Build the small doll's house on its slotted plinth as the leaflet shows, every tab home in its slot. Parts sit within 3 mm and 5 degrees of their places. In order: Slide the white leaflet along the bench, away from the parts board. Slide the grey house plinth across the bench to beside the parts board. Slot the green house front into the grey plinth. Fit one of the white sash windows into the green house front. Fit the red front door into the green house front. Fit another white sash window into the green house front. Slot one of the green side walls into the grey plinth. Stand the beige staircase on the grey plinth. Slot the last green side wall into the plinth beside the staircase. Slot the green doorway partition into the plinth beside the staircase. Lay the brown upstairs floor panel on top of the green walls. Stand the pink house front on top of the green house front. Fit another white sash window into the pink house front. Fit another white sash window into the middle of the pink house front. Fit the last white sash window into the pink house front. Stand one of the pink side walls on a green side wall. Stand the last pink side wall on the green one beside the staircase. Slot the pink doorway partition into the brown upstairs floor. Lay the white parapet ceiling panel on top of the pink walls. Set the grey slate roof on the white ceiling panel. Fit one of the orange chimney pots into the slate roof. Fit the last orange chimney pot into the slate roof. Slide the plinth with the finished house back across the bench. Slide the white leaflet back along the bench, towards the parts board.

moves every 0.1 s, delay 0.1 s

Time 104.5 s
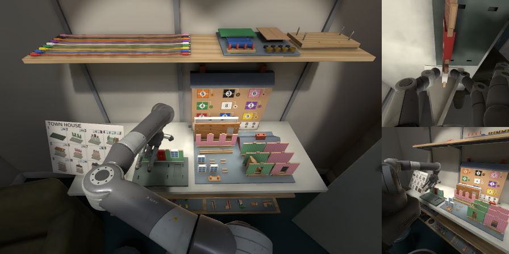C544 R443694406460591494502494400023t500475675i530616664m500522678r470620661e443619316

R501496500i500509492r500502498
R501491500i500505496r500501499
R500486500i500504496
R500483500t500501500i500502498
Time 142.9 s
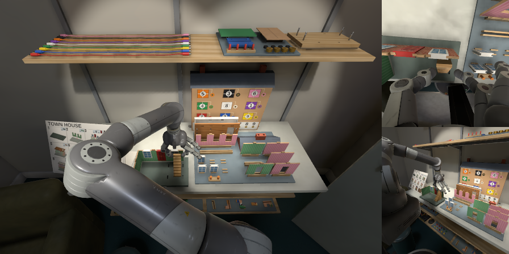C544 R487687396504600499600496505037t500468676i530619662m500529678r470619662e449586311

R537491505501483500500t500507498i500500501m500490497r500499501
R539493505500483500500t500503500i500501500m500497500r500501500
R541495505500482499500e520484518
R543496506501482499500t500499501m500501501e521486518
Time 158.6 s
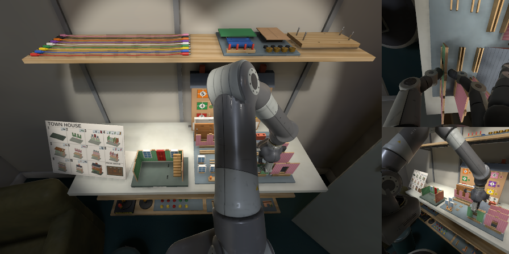C544 R593693384500600509499491600009t500483676i530625657m500515678r470625657e527557346

Rt500505500m500495500
Rt500505500m500495500
Rt500504498m500493497
Rt500512494i500496503m500480490r500497503
Rt500520490i500493506m500469482r500493506
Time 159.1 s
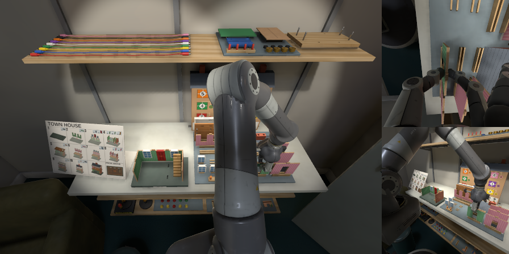C544 R593693384500600509499491600002t500487676i530625657m500512679r470625657e527557346

Rt500521488i500493506m500467480r500491507
Rt500522489i500492506m500467481r500492506
Ri500492506r500492506
Ri500492506r500492505
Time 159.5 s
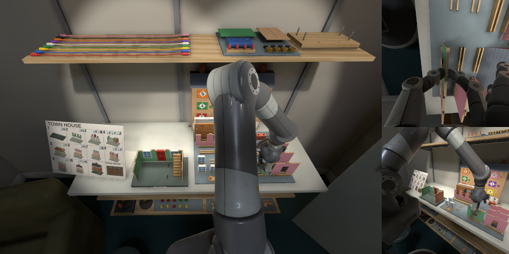C544 R593693384500600509499491600000t500488675i530617664m500511677r470616664e527557346

Ri500492505r500492505
R500498500i500492505r500492505
R500489500i500493504r500492505
R497479500500499499500i500493504r500492505e491490490
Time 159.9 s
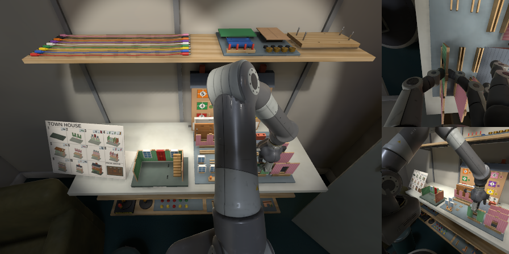C544 R593693384500600509499491600000t500488675i530607671m500511677r470607670e527557346

R485475500501493500500e487484483
R471475501501487501500i500495502r500496502
R462475501501484501500
R456476500500484501500i500497501
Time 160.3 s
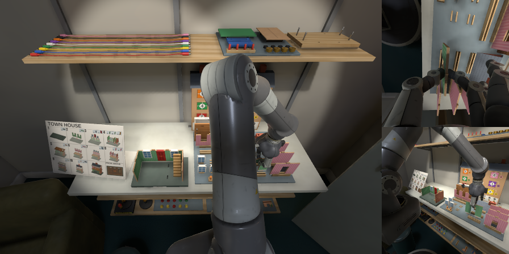C544 R586683384499599511489489599000t500488675i530600674m500511677r470599675e522550338

R453479500500484501500i500496502r500499500
R452482501501484501500
R452484501500485502500r500498500e488486472
R451484500500486502500e489488474
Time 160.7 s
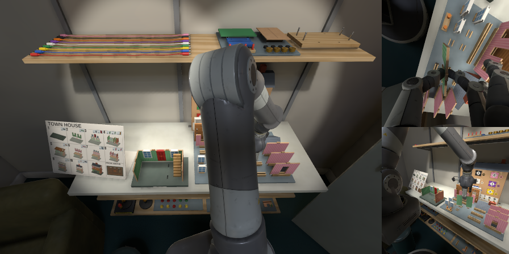C544 R565673384495599512465488593000t500488675i530595676m500511677r470597676e516540323

R450485501501486502500e492488474
R451485501501485502500
R451486500500486502500
R450487500500486502500
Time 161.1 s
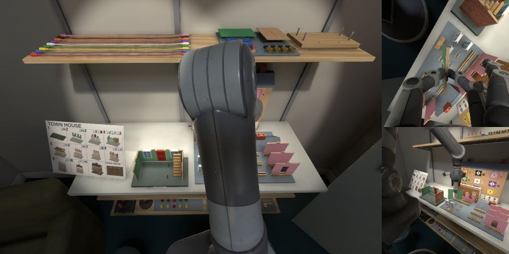C544 R543666385491599511445486582000t500488675i530594677m500511677r470595676e512534311

R450488500501486502500
R450488500501486502500
R450488500501485502500
R450489499501485502500e495498489
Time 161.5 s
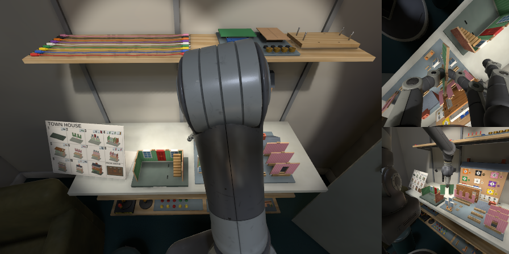C544 R520661385486599510429483568000t500488675i530594677m500511677r470595676e512531303

R450490498501485502500
R449492498501485501500
R450497498502484501500
R450502498502484501500
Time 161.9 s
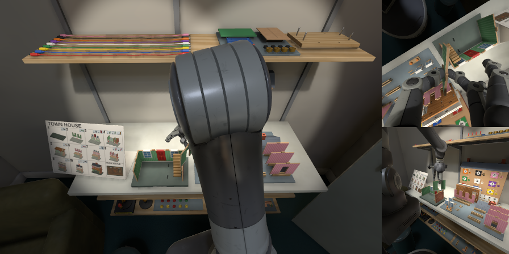C544 R498656384483598507415481549000t500488675i530594677m500511677r470595676e510531299

R453512499501483500500
R458523500501483499500
R470536502501484498500e470517521
R482544504500485497500e468522526
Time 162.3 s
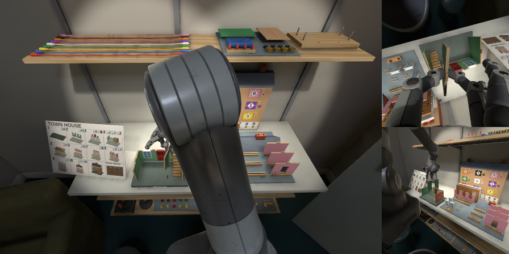C544 R475664384482598504404482522000t500488675i530594677m500511677r470595676e498536305

R491548508500487496500
R497546511500489496500
R500536510500492497500
R501524508500495498500
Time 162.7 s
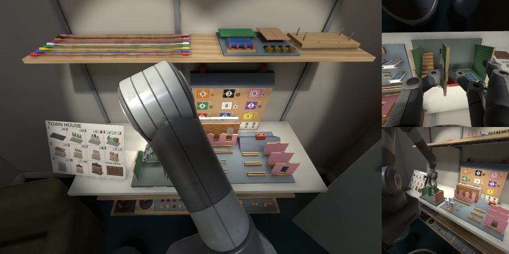C544 R471682387488599500401488504000t500488675i530594677m500511677r470595676e488545315

R502512504
hold
R501499500501500500500
hold
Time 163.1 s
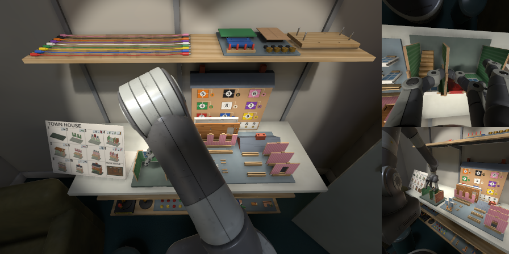C544 R471689389490599500401490500000t500488675i530594677m500511677r470595676e486550320

hold
hold
hold
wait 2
R501503501500500501500
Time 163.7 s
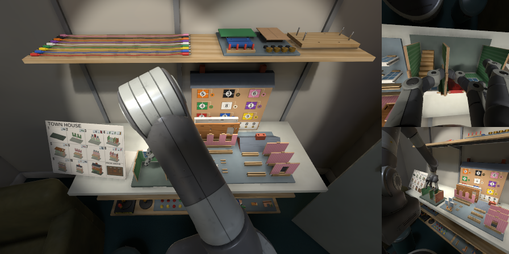C544 R471689389490599500401490499000t500488675i530594677m500511677r470595676e486549320

R502506503500500502500
R502508502
R500507500
hold
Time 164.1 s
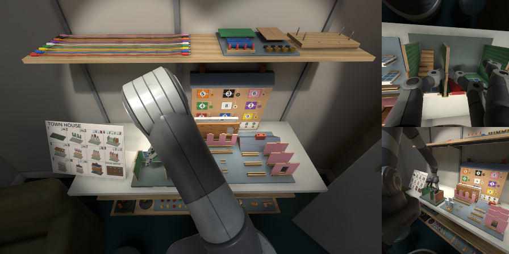C544 R472692389488599500401488499000t500488675i530594677m500511677r470595676e486550322

R500501500
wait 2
R501503500
R501506500
R500505500
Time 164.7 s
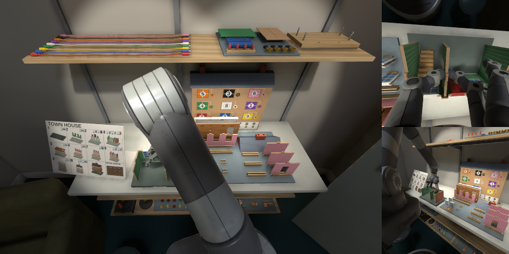C544 R472692390488599500401488499000t500489675i530594677m500511677r470595676e486551323

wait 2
Rt500516493m500474487r500499501
Rt500505498m500490496r500499500
Rt500499500m500501500r500500499
R500499500t500498500m500502500r500501500
R500492500t500497500m500503500r500501500
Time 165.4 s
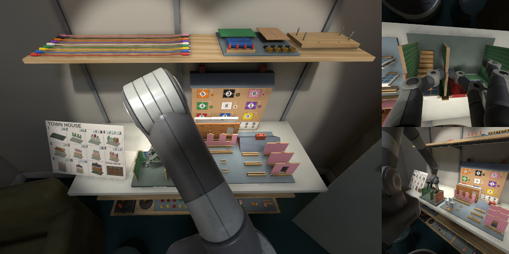C544 R472693390488599500401488499002t500487675i530594677m500513678r470594676e486552324

R500483500t500496500m500503500e501493490
R500475499t500492500i500515492m500506500r500514493
R500472499i500522487m500505500r500520489
R500476500t500495500i500523486r500519488
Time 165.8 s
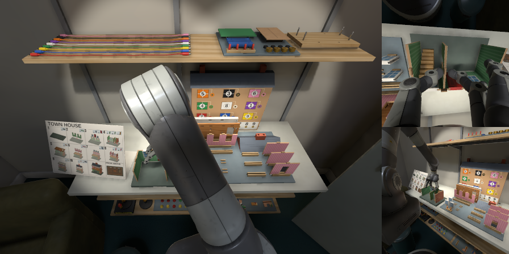C544 R472685390488599501401488499012t500482675i530602673m500517678r470603673e487548320

R500482500499500500500i500516489r500514490
R500491500i500510492r500511491
hold
Ri500503497
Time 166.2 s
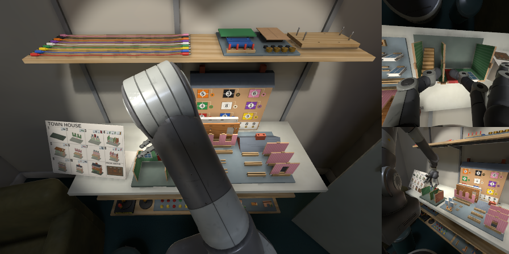C544 R472678389488599500401488500018t500478675i530622660m500520678r470621660e490545316

Ri500504496r500502498
hold
Rt500490504i500499500m500510503r500496503
Rt500470508i500489508m500533507r500485511
Rt500444504i500478514m500545505r500474517
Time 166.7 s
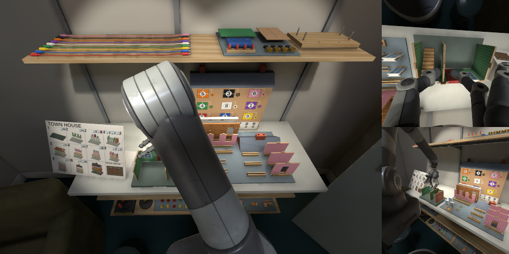C544 R472679389488599500401488500027t500474677i530619662m500525680r470622659e490545316

Rt500439497i500481511m500556498r500474516
Ri500489505m500540494r500480511
Rm500526494
Rt500489496m500512496
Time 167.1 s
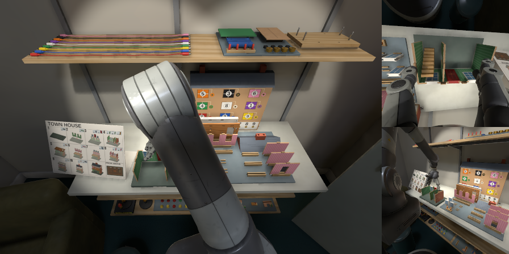C544 R472679389488599500401488500149t500412678i530591680m500585680r470593677e490545316

Rt500494498i500505497
R501500501500501500500t500501499i500496498m500497499r500495500
R506499505500503500500t500510499i500488498m500488500r500487500
R511499508500506500500t500511500m500488500r500488500
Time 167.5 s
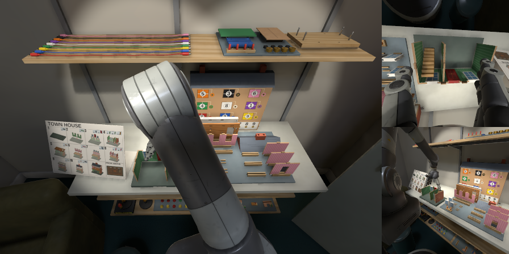C544 R472679390488599500401488501152t500410676i530587681m500587678r470588678e490545316

R513499510500508500500t500510500m500489500r500489500
R513499510501508500500t500508500i500492499m500489500r500489500
R513499510501508500500t500507500i500490500m500489500r500488500
R513498510500508501500t500506499i500489500m500489500r500489500
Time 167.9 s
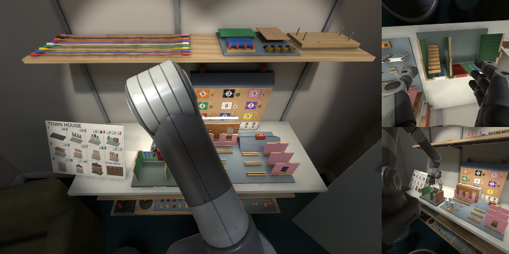C544 R478678394488599502401488512126t500423677i530574678m500572678r470572678e491545318

R513498510500507501500t500507499i500489500m500489500r500489500e499503504
R513499510500507500500t500507500i500489500m500489500r500488500e498503503
R512500509500508500500t500508500i500489500m500489500r500488500
R513499510501508500500t500509500i500489500m500489500r500488500
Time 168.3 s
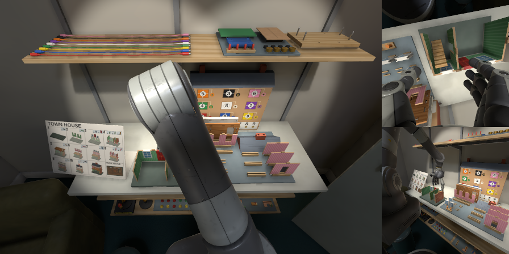C544 R484677399488599503404487526102t500431676i530559678m500557678r470556678e491547320

R513499510501507500500t500510500i500489500m500488500r500488500
R513499510500507500500t500510500i500489500m500488500r500488500
R513499510500508500500t500510500i500488500m500488500r500488500
R513499510500508500500t500511500i500488500m500488500r500488500
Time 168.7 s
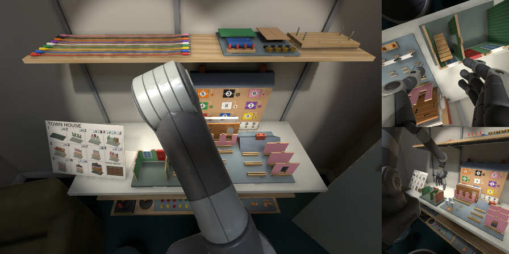C544 R489677403488599505407487535081t500440676i530548678m500544678r470544678e492547322

R513499509501508500500t500510500i500488500m500488500r500488500
R512499510501507500500t500511500i500487500m500488500r500488500
R512499510500507500500t500511500i500487500m500487500r500488500
R513499510500508500500t500512500i500487500m500488500r500488500
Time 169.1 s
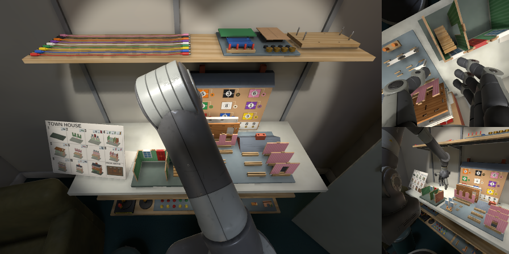C544 R495677408489599507412487546055t500452676i530533679m500530678r470530678e492548324

R513499510501508501500t500512500i500489500m500494500r500494500
R513498510501507501500t500513500i500494500m500495500r500495500e499504505
R513498510500508500500t500513500i500496500e497505505
R512499510500508500500t500513500
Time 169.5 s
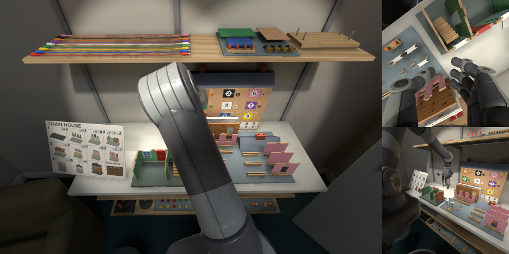C544 R501676412489599509419486556033t500465677i530521679m500521678r470521678e493550327

R513499510500507500500t500503499i500497499m500498499r500498499
R514499510501508500500t500509497i500494498m500495498r500495498
R513499509501508500500t500503499i500499499m500499499r500499499
R512499509500507500500t500509498i500497499m500497499r500497499
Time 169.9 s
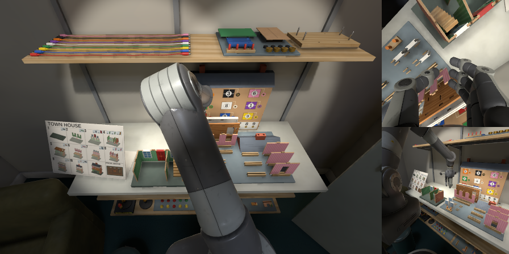C544 R507676417490599511427485567018t500476675i530517677m500517677r470517677e493552330

R512499510500507500500t500512497i500496499m500495499r500495499
R513499511501508500500t500513495i500495498m500494498
R513499510501508501500t500498502i500504501m500504501r500504501
R513499509500508501500t500493503m500506502
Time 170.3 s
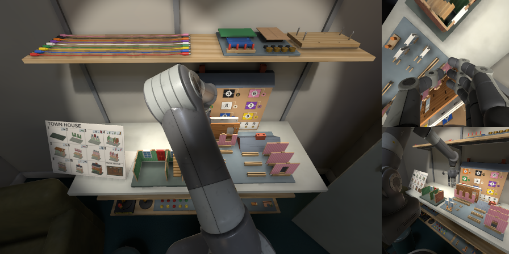C544 R513675422491599512436485575004t500486672i530514676m500514676r470514676e494554333

R513499510500508500500
R512499510500507500500
R512499510501507500500e498507507
R513499510501508500500
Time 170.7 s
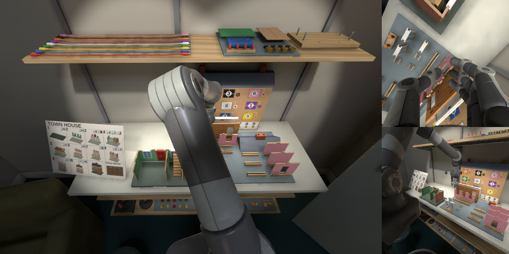C544 R519675426492599513445484582017t500479675i530519678m500519678r470520678e494557337

R512499510500508500500
R513499510500507500500
R514499510501508500500
R513499510501508500500
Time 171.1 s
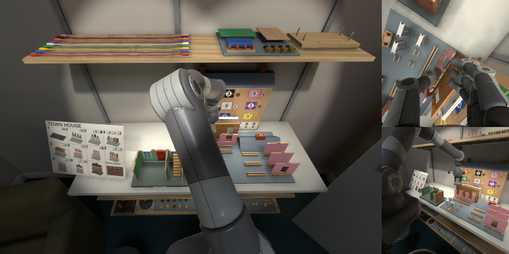C544 R524675430493599514454484587018t500478675i530520678m500519678r470520678e495560339

R512500509500507500500
R512500510500507500500
R513499510501508500500
R513499510501508501500
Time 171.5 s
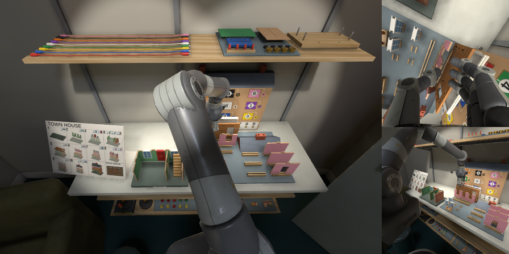C544 R530674435495599515465484592018t500478675i530520678m500519678r470520678e496563343

R513499510500508501500
R513500510500508500500
R512500510501507500500
R512500510501507500500
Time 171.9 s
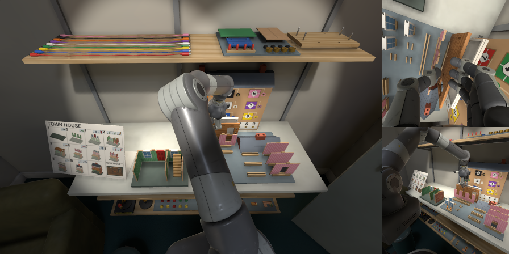C544 R535674439496599516477483596018t500478675i530520678m500519678r470520678e498566346

R513500509500508500500e501511508
R513501510500508500500e501511508
R512501510501507500500e503510508
R513501510501507500500
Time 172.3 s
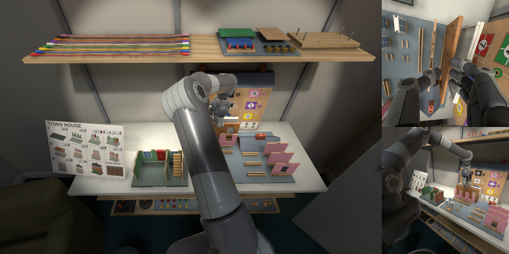C544 R542674444498599517490483598018t500478675i530520678m500519678r470520678e500571351

R512501510500508500500
R511501509500507500500
R507501505501504500500
hold
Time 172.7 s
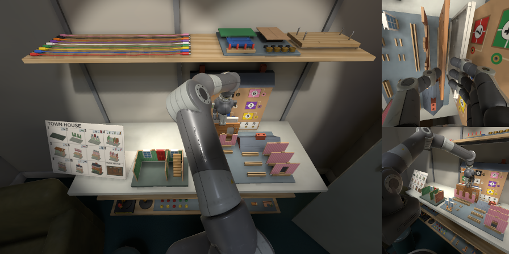C544 R546675448500599517499483598018t500478675i530520678m500519678r470520678e502575354

hold
hold
hold
hold
hold
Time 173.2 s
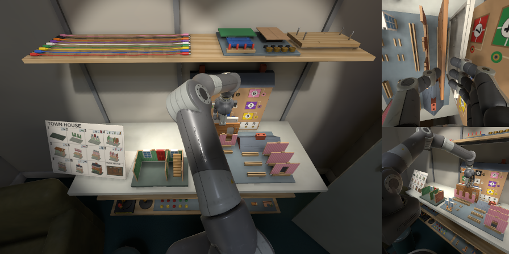C544 R546675448500598518499482598018t500478675i530520678m500519678r470520678e501575354

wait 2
R500509500
R501518500499499500500
R501520500
R501516501
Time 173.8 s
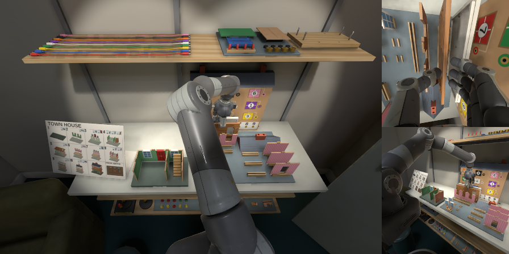C544 R547680448500599517498483599018t500478675i530520678m500519678r470520678e502577355

R500510500
hold
hold
Rt500503500i500496500m500496500r500497500
Rt500504500m500495500r500496500
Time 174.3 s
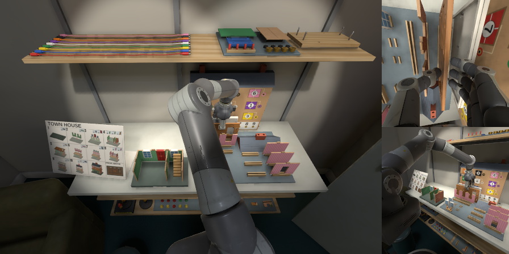C544 R547683448500599517498483599017t500479676i530519678m500519678r470519678e502579356

Ri500495500m500495500
Rt500504500i500495500m500495500r500496500
Rt500504500i500495500m500495500r500496500
Rt500504500i500495500m500494500r500496500
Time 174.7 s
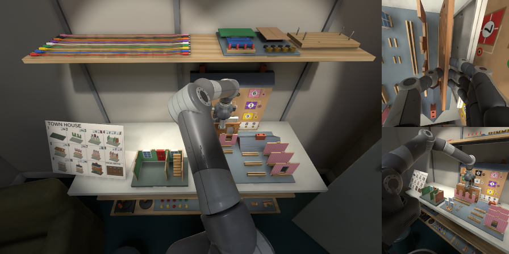C544 R547683448500599517498483599008t500482676i530514678m500514678r470515678e502579356

Rt500499500i500499500m500499499r500496500
Rm500500499r500496500
Rt500501499i500499499m500498499r500501500
Rt500510496i500494498m500493498r500498499
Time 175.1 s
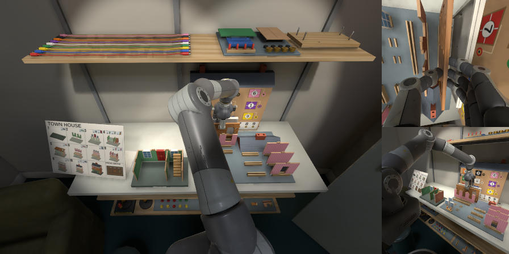C544 R547683448500599517498483599007t500482676i530512678m500512678r470512678e502579356

Rt500519492i500490496m500489496r500493497
Rt500524489i500487495m500486495r500488495
hold
hold
R500488500
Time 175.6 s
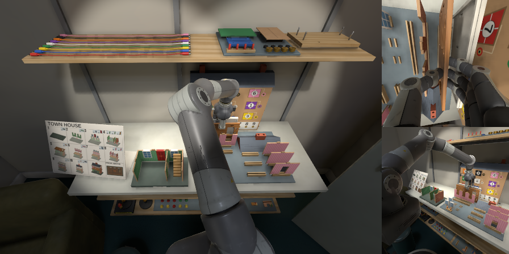C544 R547683448500599517499483599003t500484675i530511678m500511678r470511677e502579356

R499476498501500500500m500487494
R492469490506499500500e489472479
R484467481511497500500e482460466
R479463476513496500500
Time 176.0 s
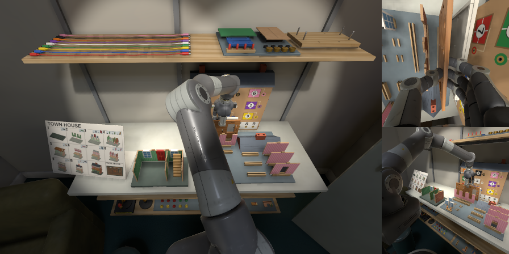C544 R545675446500598521498479598003t500484675i530511678m500510678r470511677e500572351

R478461474513496499500
R478461474511496498500
R477461475508495497500
R478461476505493494500e492473453
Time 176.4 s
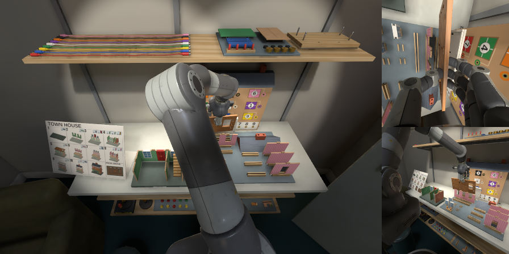C544 R535659436499592540491460591003t500484675i530511678m500511678r470511677e495551330

R479464474501491491500e488481456
R482474473497490489500
R486484473494490487500
R490493475493491486500
